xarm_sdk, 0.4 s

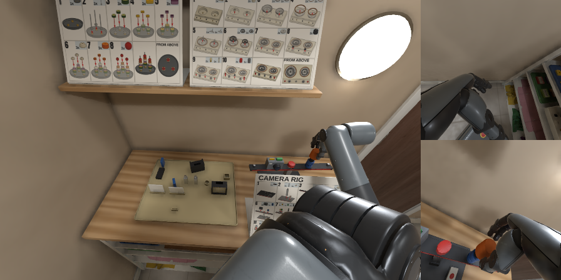R 190 -740 1142, 0 -3 -100, 58 -82 3, 50, tips 16 13 124, 27 80 124, 6 80 125, -13 40 66. L 245 303 725, 26 -76 -60, -49 -64 59, 96, tips 17 13 122, 29 -106 123, 6 -107 125, -18 -107 121. Base. Head -40 42. Camera 114 -54 1656, 57 -48 -67, -64 -77 0
right.set_servo_cartesian([189.5, -740.1, 1142.4, 178.5, 1.0, 35.1])
right.set_gripper_position(443)
right.move_thumb(16.2, 13.3, 123.9)
right.move_index(26.5, 79.5, 124.3)
right.move_middle(5.6, 80.1, 124.9)
right.move_ring(-13.1, 40.3, 66.4)
left.set_servo_cartesian([245.2, 303.3, 725.5, 135.3, -32.7, -9.7])
left.set_gripper_position(850)
left.move_thumb(16.9, 12.7, 121.9)
left.move_index(29.1, -106.0, 123.5)
left.move_middle(5.6, -106.9, 124.6)
left.move_ring(-18.0, -107.0, 121.0)
base.move(0.0, 0.0, 0.0)
head.move(-39.9, 41.9)

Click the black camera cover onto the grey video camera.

right.set_servo_cartesian([195.9, -733.0, 1178.7, 178.5, 1.0, 36.1])
right.set_gripper_position(444)
right.move_thumb(16.4, 14.0, 123.9)
right.move_index(26.8, 79.7, 124.3)
right.move_middle(5.6, 80.2, 124.8)
right.move_ring(-13.2, 40.4, 65.9)
